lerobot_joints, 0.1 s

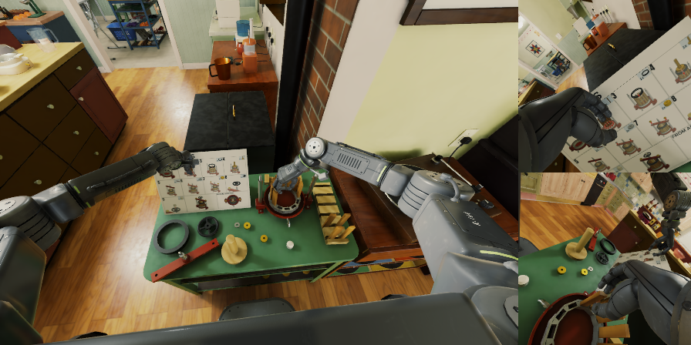R joints 57 40 -77 76 105 -62 -74, 505 -144 195, -2 1 -100, -11 99 1, 24, tips 12 21 105, 20 58 105, 5 57 105, -8 34 56, -18 33 50. L joints 63 44 -83 87 39 -53 63, 612 208 227, 1 -5 -100, -100 -6 -1, 20, tips 12 -23 105, 20 -55 106, 5 -56 105, -8 -33 56, -18 -33 50. Torso joints 864. Base. Head -6 52. Camera 130 -8 787, 62 -6 -79, -10 -99 0
{"right_j1.pos": 57.4, "right_j2.pos": 39.6, "right_j3.pos": -76.8, "right_j4.pos": 76.1, "right_j5.pos": 105.1, "right_j6.pos": -62.1, "right_j7.pos": -73.7, "right_grip.pos": 30, "right_thumb_x.pos": 12.1, "right_thumb_y.pos": 20.7, "right_thumb_z.pos": 104.8, "right_index_x.pos": 20.1, "right_index_y.pos": 57.6, "right_index_z.pos": 105.1, "right_middle_x.pos": 4.9, "right_middle_y.pos": 57.3, "right_middle_z.pos": 104.7, "right_ring_x.pos": -8.3, "right_ring_y.pos": 33.7, "right_ring_z.pos": 55.5, "right_little_x.pos": -17.7, "right_little_y.pos": 32.7, "right_little_z.pos": 49.5, "left_j1.pos": 62.8, "left_j2.pos": 43.5, "left_j3.pos": -82.7, "left_j4.pos": 86.8, "left_j5.pos": 38.8, "left_j6.pos": -52.8, "left_j7.pos": 62.7, "left_grip.pos": 25, "left_thumb_x.pos": 12.5, "left_thumb_y.pos": -22.9, "left_thumb_z.pos": 104.5, "left_index_x.pos": 19.8, "left_index_y.pos": -55.2, "left_index_z.pos": 105.7, "left_middle_x.pos": 5.1, "left_middle_y.pos": -55.8, "left_middle_z.pos": 105.3, "left_ring_x.pos": -8.5, "left_ring_y.pos": -33.4, "left_ring_z.pos": 55.7, "left_little_x.pos": -17.7, "left_little_y.pos": -33.1, "left_little_z.pos": 49.8, "t1.pos": 863.8, "forward.pos": 0.0, "left.pos": 0.0, "turn_left.pos": 0.0, "pan.pos": -5.8, "tilt.pos": 51.5}

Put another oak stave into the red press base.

{"right_j1.pos": 54.7, "right_j2.pos": 46.9, "right_j3.pos": -76.1, "right_j4.pos": 82.7, "right_j5.pos": 104.0, "right_j6.pos": -55.3, "right_j7.pos": -62.9, "right_grip.pos": 30, "right_thumb_x.pos": 12.3, "right_thumb_y.pos": 20.8, "right_thumb_z.pos": 104.8, "right_index_x.pos": 20.1, "right_index_y.pos": 57.2, "right_index_z.pos": 105.0, "right_middle_x.pos": 4.9, "right_middle_y.pos": 57.3, "right_middle_z.pos": 104.7, "right_ring_x.pos": -8.3, "right_ring_y.pos": 33.7, "right_ring_z.pos": 55.5, "right_little_x.pos": -17.4, "right_little_y.pos": 32.8, "right_little_z.pos": 49.4, "left_j1.pos": 62.8, "left_j2.pos": 43.5, "left_j3.pos": -82.7, "left_j4.pos": 86.8, "left_j5.pos": 38.8, "left_j6.pos": -52.8, "left_j7.pos": 62.7, "left_grip.pos": 25, "left_thumb_x.pos": 12.6, "left_thumb_y.pos": -23.0, "left_thumb_z.pos": 104.5, "left_index_x.pos": 19.5, "left_index_y.pos": -54.5, "left_index_z.pos": 105.7, "left_middle_x.pos": 5.1, "left_middle_y.pos": -55.7, "left_middle_z.pos": 105.4, "left_ring_x.pos": -8.5, "left_ring_y.pos": -33.4, "left_ring_z.pos": 55.6, "left_little_x.pos": -17.4, "left_little_y.pos": -33.1, "left_little_z.pos": 50.0, "t1.pos": 863.8, "forward.pos": 0.0, "left.pos": 0.0, "turn_left.pos": 0.0, "pan.pos": -5.8, "tilt.pos": 51.5}
